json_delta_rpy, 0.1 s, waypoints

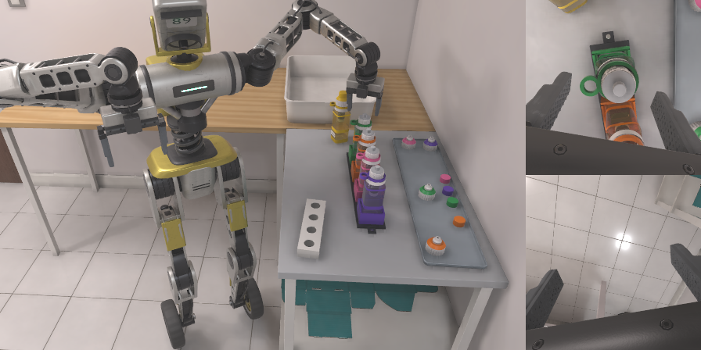R 348 -204 365, 0 0 -100, 0 100 0, 110. L 138 562 212, -14 16 -98, 75 66 0, 82. Base. Camera 1237 -276 903, -75 32 -58, 40 92 -2

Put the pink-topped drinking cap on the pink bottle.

{"right": {"position": {"x": 0.0, "y": 0.1, "z": 0.0}}, "left": {"position": {"x": -2.2, "y": 44.7, "z": 0.0}, "rotation": {"roll": 0.0, "pitch": 0.2, "yaw": -0.3}, "grip": 0.58}}
